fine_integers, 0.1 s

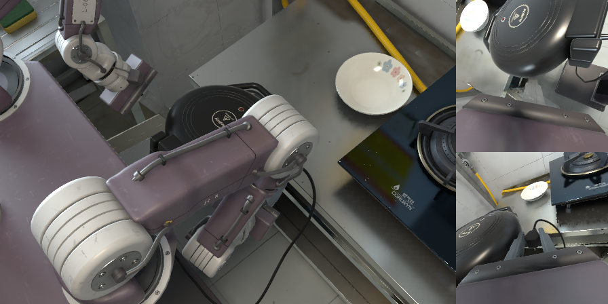R 393 -111 697, 78 30 -55, 24 -95 -18, 34. L 328 158 707, 35 -31 -88, -93 -16 -32, 0. Camera 81 -485 1729, 25 41 -88, 77 -63 -8
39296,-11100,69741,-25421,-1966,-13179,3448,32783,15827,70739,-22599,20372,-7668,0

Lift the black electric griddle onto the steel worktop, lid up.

42556,-8998,70621,-24482,-2634,-13409,2498,35716,15687,71320,-22216,20133,-8479,0
